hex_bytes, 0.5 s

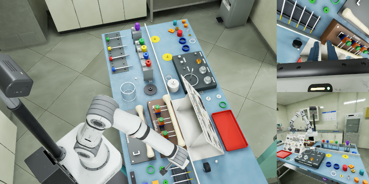R 119 1214 426, 4 96 28, -76 -15 63, 19. Base. Camera 1466, -4 82 56, 100 5 0

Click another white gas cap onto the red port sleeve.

58F449A9A7117AC376D30800800800
